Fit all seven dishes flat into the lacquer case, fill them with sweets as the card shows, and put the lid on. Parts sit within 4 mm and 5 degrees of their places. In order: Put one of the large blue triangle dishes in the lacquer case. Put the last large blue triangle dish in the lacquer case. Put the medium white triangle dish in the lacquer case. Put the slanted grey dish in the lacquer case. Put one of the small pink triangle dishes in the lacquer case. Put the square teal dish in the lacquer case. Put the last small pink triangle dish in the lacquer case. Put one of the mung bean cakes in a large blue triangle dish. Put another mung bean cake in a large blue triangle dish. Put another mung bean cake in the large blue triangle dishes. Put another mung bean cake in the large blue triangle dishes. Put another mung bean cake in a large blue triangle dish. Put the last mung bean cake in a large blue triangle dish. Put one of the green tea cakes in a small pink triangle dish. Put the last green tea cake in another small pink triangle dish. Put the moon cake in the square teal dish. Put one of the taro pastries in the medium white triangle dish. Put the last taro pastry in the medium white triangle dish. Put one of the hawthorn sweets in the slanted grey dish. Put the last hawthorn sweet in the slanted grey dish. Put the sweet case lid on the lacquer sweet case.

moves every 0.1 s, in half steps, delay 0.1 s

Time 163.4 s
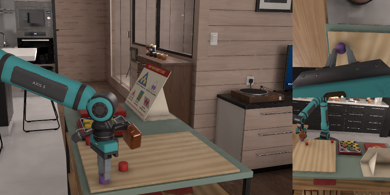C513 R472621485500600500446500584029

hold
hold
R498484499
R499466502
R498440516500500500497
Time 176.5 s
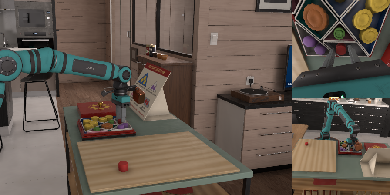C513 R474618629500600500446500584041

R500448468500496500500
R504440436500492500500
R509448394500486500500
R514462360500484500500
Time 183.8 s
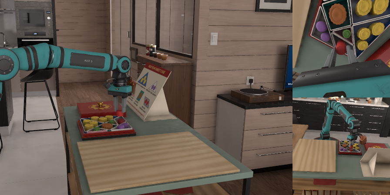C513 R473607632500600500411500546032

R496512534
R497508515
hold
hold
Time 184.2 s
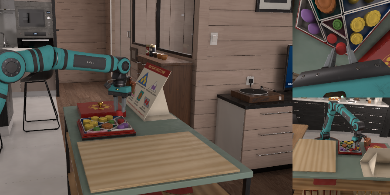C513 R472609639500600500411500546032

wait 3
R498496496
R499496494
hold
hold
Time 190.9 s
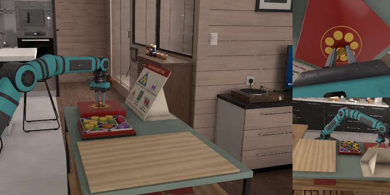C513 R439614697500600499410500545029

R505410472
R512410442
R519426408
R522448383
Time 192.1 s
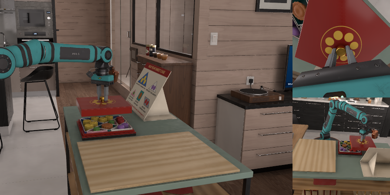C513 R449598649500600500410500544029

R526504366
R525510378
R519518401
R513522426
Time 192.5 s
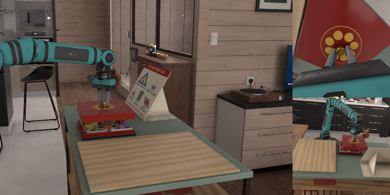C513 R454599627500600500410500545029

R508524454
R503518475
R501510488
hold
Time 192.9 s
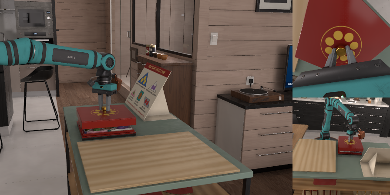C513 R455603621500600500410500545029

hold
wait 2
R498500499
R498506499
R497510498
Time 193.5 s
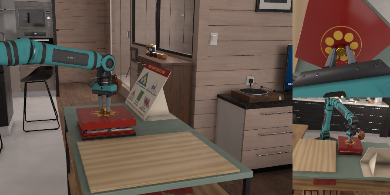C513 R456604621500600500410500545029

R498510496
R498510496
R500510497
R498510499
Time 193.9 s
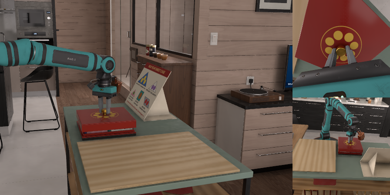C513 R455606621500600500410500545029

R498512499
R498510499
R498512499
R498510499
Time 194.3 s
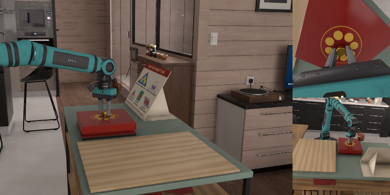C513 R456609621500600500410500545029

R497508498
R497506498
R500504497
R500502497
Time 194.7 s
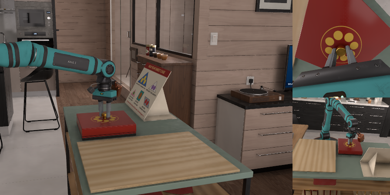C513 R455611621500600500410500545029

hold
hold
R498496499
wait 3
R500498497500500500521
hold
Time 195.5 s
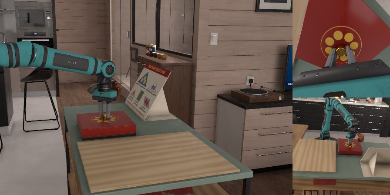C513 R455611621500600499410500545032

hold
hold
R497494498500500500540
R498484499501500498500
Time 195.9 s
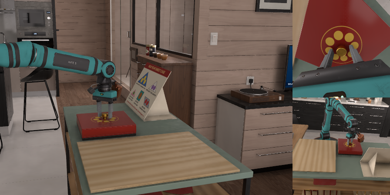C513 R456611621500600499410500545071

R498470499
R498442499
R497418498
R495394494
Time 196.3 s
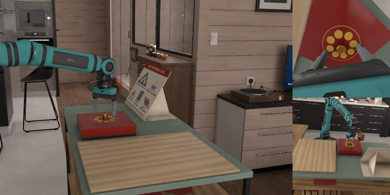C513 R455604621500600500410500545090

R491384491
R481382482
R468388472
R449412454
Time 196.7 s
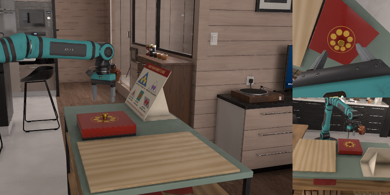C513 R453587619500600500410500545090

R434442441
R434472441
R443486449
R461494465
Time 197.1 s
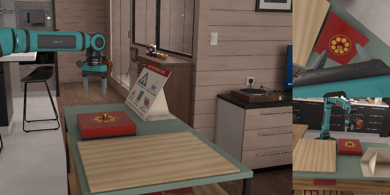C513 R444579610501600500410501545090

R475498477
hold
R493498493
hold
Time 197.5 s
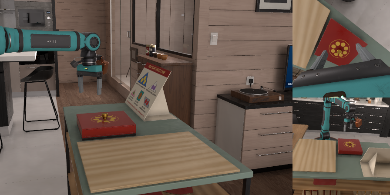C513 R441579608500600500410500545090

hold
hold
hold
hold
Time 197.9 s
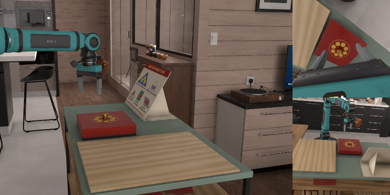C513 R441579608500600500410500545090

hold
hold
hold
hold
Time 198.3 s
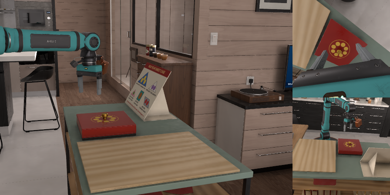C513 R441579608500600500410500545090

done
